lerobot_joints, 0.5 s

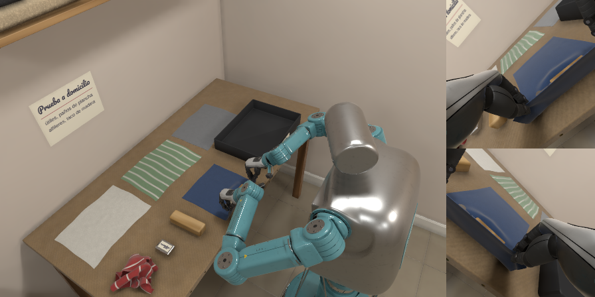R joints 73 34 -82 119 26 -88 82, 499 -97 870, 8 0 -100, 100 1 8, 0, tips 15 39 125, 21 51 126, 5 49 126. L joints 63 33 -72 119 22 -91 74, 499 100 870, 8 0 -100, -100 1 -8, 0, tips 14 -39 125, 21 -50 125, 4 -48 126. Torso joints 265. Base. Camera -8 806 2006, 43 -59 -68, -84 -55 -6
{"right_j1.pos": 72.9, "right_j2.pos": 34.2, "right_j3.pos": -82.3, "right_j4.pos": 119.1, "right_j5.pos": 26.2, "right_j6.pos": -87.7, "right_j7.pos": 81.7, "right_grip.pos": 0, "right_thumb_x.pos": 15.2, "right_thumb_y.pos": 39.3, "right_thumb_z.pos": 125.3, "right_index_x.pos": 20.7, "right_index_y.pos": 51.2, "right_index_z.pos": 125.7, "right_middle_x.pos": 4.8, "right_middle_y.pos": 48.6, "right_middle_z.pos": 125.6, "left_j1.pos": 63.5, "left_j2.pos": 32.9, "left_j3.pos": -71.5, "left_j4.pos": 119.2, "left_j5.pos": 22.2, "left_j6.pos": -91.0, "left_j7.pos": 73.6, "left_grip.pos": 0, "left_thumb_x.pos": 14.4, "left_thumb_y.pos": -38.8, "left_thumb_z.pos": 125.4, "left_index_x.pos": 21.1, "left_index_y.pos": -49.9, "left_index_z.pos": 125.5, "left_middle_x.pos": 3.9, "left_middle_y.pos": -47.5, "left_middle_z.pos": 125.9, "t1.pos": 265.1, "forward.pos": 0.0, "left.pos": 0.0, "turn_left.pos": 0.0}

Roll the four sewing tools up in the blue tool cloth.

{"right_j1.pos": 74.2, "right_j2.pos": 33.1, "right_j3.pos": -80.2, "right_j4.pos": 115.0, "right_j5.pos": 32.8, "right_j6.pos": -87.4, "right_j7.pos": 78.6, "right_grip.pos": 0, "right_thumb_x.pos": 16.1, "right_thumb_y.pos": 57.1, "right_thumb_z.pos": 118.9, "right_index_x.pos": 19.7, "right_index_y.pos": 39.1, "right_index_z.pos": 120.5, "right_middle_x.pos": 5.0, "right_middle_y.pos": 43.2, "right_middle_z.pos": 122.8, "left_j1.pos": 65.0, "left_j2.pos": 31.6, "left_j3.pos": -69.4, "left_j4.pos": 115.1, "left_j5.pos": 28.4, "left_j6.pos": -91.2, "left_j7.pos": 70.9, "left_grip.pos": 0, "left_thumb_x.pos": 16.7, "left_thumb_y.pos": -55.5, "left_thumb_z.pos": 119.7, "left_index_x.pos": 19.8, "left_index_y.pos": -39.6, "left_index_z.pos": 121.7, "left_middle_x.pos": 4.7, "left_middle_y.pos": -42.7, "left_middle_z.pos": 123.4, "t1.pos": 265.1, "forward.pos": -0.1, "left.pos": 0.0, "turn_left.pos": 0.0}
